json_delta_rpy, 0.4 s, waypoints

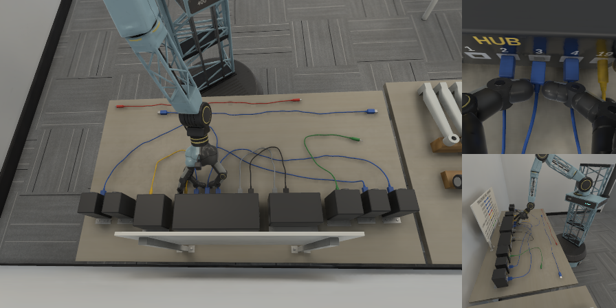R 693 -381 43, 58 -31 -76, -52 -85 -5, 8, tips 0 -18 159, 30 95 176, 0 13 161, -30 96 175. Base. Camera 992 -383 976, -36 14 -92, 53 85 -7

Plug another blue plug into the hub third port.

{"arm": {"position": {"x": 1.5, "y": -2.8, "z": -0.2}, "rotation": {"roll": 0.0, "pitch": 0.0, "yaw": 0.6}, "grip": 0.14, "thumb": {"thumb_x": 0.0, "thumb_y": -5.1, "thumb_z": -0.9}, "index": {"index_x": 0.0, "index_y": 30.6, "index_z": -19.2}, "middle": {"middle_x": 0.0, "middle_y": 7.7, "middle_z": -1.5}, "ring": {"ring_x": 0.0, "ring_y": 27.8, "ring_z": -17.3}}}
